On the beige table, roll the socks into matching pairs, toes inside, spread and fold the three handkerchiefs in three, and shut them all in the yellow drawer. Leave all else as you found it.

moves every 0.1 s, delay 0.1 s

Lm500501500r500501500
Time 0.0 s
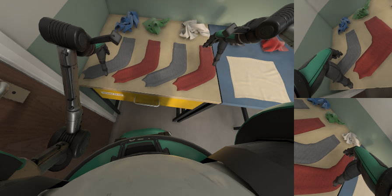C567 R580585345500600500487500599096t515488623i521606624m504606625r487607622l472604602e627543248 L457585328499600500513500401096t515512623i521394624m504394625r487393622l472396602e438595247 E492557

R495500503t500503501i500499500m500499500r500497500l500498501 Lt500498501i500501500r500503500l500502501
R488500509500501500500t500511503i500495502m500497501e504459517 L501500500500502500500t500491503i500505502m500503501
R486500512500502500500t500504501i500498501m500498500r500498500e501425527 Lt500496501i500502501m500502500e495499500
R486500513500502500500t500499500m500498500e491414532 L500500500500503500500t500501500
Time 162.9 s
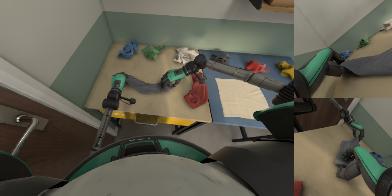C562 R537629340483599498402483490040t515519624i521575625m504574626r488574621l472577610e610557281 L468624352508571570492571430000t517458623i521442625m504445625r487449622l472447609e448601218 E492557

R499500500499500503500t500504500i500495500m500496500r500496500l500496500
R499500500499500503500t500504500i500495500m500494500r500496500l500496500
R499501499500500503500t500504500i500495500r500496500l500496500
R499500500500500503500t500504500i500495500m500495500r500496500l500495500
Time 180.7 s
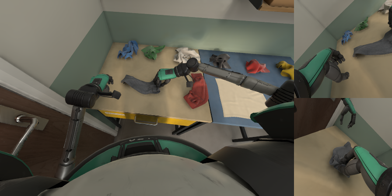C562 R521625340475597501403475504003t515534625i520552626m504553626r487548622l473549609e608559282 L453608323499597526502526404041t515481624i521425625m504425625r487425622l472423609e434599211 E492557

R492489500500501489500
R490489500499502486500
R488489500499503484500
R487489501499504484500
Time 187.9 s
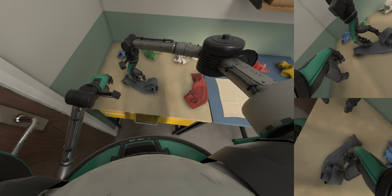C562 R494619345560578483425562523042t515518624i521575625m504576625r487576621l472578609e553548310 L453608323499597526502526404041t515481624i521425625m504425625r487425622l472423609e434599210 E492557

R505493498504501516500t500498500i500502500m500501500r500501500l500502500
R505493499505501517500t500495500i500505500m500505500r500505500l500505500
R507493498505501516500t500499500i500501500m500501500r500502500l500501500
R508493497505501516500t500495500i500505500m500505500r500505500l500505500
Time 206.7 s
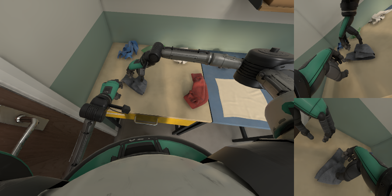C562 R486615346502600499410502543056t516511625i521583626m504582625r487581622l473583609e584552304 L467612319505592540491540409029t515473623i521430625m504428625r487428622l472426609e435596199 E492557

R491509504497501494500t499503500i500495500m500495500r500495500l500496500 L520509493510508499500t500499501i500504500m500505500r500503500l500503500
R494510503497501494500t500504500i500495500m500495500r500496500l500497500 L517508494510508498500t500496499i500504499m500502499
R495510502498501495500t500504500i500495500m500497500 L515508495509507498500t500499500i500501500m500501500
R498510501499501497500t500501500i500499500m500499500 L513508496506506499500t500497499i500502499m500501500
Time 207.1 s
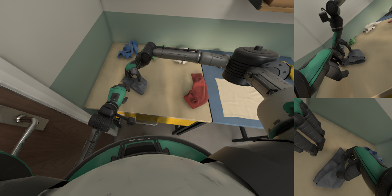C562 R483619347510599495411511544046t515515625i521577626m504576625r487576622l473578609e576553306 L475616317512585551482553417026t515473624i521432625m504431625r487431622l472429609e434593194 E492557

R499510501t500506499i500496499m500498499 L512507498503504500500t501491498i500505499m500503500
R500511500t500502500i500499500m500499500 L510506499501504500500t500501500i500499500m500499500
R500512500 L509506499500503499500t500496500i500502500m500501500
R500512500m500501500e498502500 L506505500500503500500t499507502i500497501
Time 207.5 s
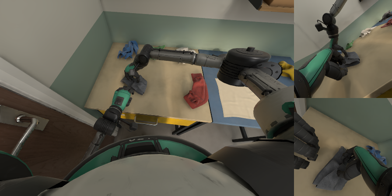C562 R483623348512599493412514545038t515520624i521573625m504573625r487575622l473577609e573554306 L480619316516582555477557422018t516467623i521436624m504432625r487432622l472430609e433593193 E492557

R500511500 L505505500500503500500
R500507500
hold
hold
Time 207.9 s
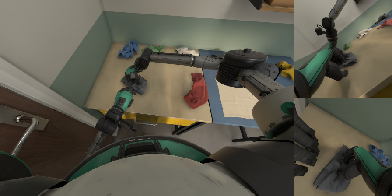C562 R483627348512599494412514545040t515519625i521574626m504574625r487575622l473577609e573555306 L482621316518582555474557422025t515473624i521433625m504433625r487432622l472430609e431593194 E492557

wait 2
R501500500500500499500t500502500i500498500m500499501r500498500l500499500
R502500499t500504499m500500501r500494500l500494500
R502500499499500499500t501509498i500495499m500498500r500494500l500493500
R502500499499500499500t500505500i500495500m500495500l500497500
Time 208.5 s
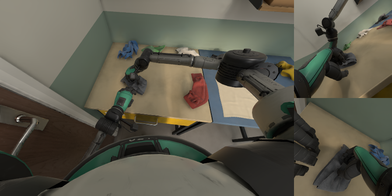C562 R483628348513599494412515545037t515521624i521572626m504574626r487573622l473575609e572555306 L482620316518582555474558422026t515474625i521433625m504433625r487432622l472430609e431593195 E492557

Ri500495500m500494500r500497500l500497500
R501500499500500499500t500501501i500496500m500495500r500496500l500496500
Rt500503500i500496500m500494500
R501501499499500499500t500505499i500497499m500498499r500494500l500494500
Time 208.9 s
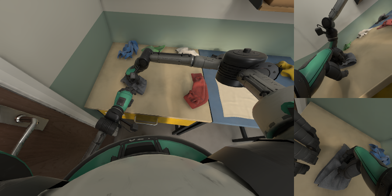C562 R484628347514599493412516544026t515526624i521567625m504568626r487567622l473570609e572555306 L482620316518582555474558422026t515474625i521433625m504433625r487432622l472430609e431593195 E492557

R501501500499500498500t501511497i500494498m500497498r500495500l500495500
R501500500t502517495i500491497m500496498r500495500l500495500
hold
R501500499500500499500
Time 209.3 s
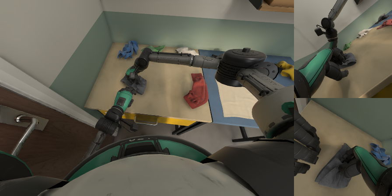C562 R484628347516598492412518544011t516536622i521560624m504564624r487561622l473563609e572555307 L482620316518582555474558422026t515474625i521433625m504433625r487432622l472430609e431593195 E492557

R501500499499500499500m500498500l500499500
R500500500499500499500i500496499r500499500l500499500
R500500500499500499500m500498500
Rt500507498i500495499r500498500l500499500
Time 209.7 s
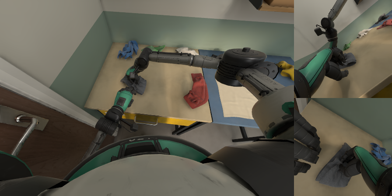C562 R484628347518598491412520544006t516540621i521558623m504562624r487560622l473561609e571555307 L482620316518582555474558422026t515474625i521433625m504433625r487432622l472430609e431593195 E492557

R500500500500500499500m500497499l500499500
Rl500498500
Rt501508498i499495499r500498500
Rm500497500
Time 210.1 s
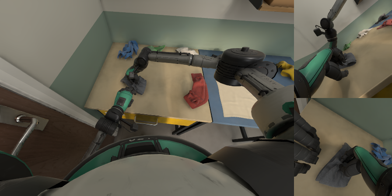C562 R484628347519598491413521544005t516540622i521558624m504561624r487558622l473560609e571555307 L482620316518582555474558422026t515474625i521433625m504433625r487432622l472430609e431593195 E492557

Ri500494499l500499500
Rt501509497i500493498m500496499r500498499l500499500
Rt501510497r500498499l500498500
Ri499493498m500496499r500498500
hold
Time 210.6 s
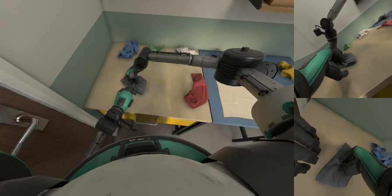C562 R484628347519598491413521544004t516540623i521558625m504560624r487556622l472557609e571555307 L482620316518582555474558422026t515474625i521433625m504433625r487432622l472430609e431593195 E492557

R501498499499500499500t501511496i500492498r500498500l500499500
R502494499498500497500m501495499l500499500
R503492499498500496500t501512496r500498499
R503491499498500496500i499492497l500499500
R503491498498500495500i499491497r501498500l500498500
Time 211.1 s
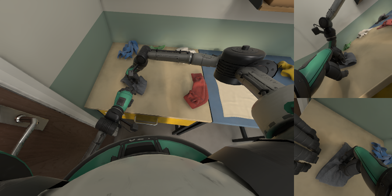C562 R485626347522597489413524544004t516539623i521557625m504559625r487555622l472556609e570553307 L482620316518582555474558422026t515474625i521433625m504433625r487432622l472430609e431593195 E492557

R503491498498500495500t501513495m500495498
R502494499r500498500
R501497500499500499500
hold
